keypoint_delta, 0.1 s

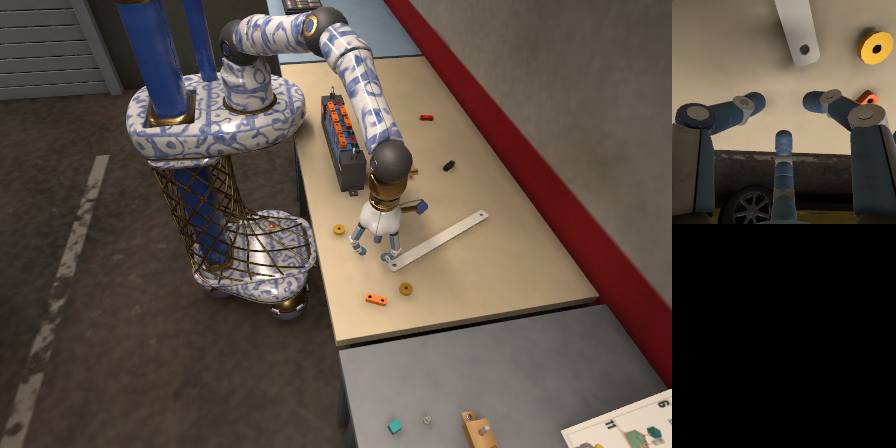R 111 694 542, -1 100 0, -28 0 -96, 40, tips 0 -28 147, 24 14 147, -24 14 147. Base. Camera 1607, 2 75 66, 100 -3 0

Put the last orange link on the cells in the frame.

R499500500499500495502500504t500500500i499500500m500500500 B493462499
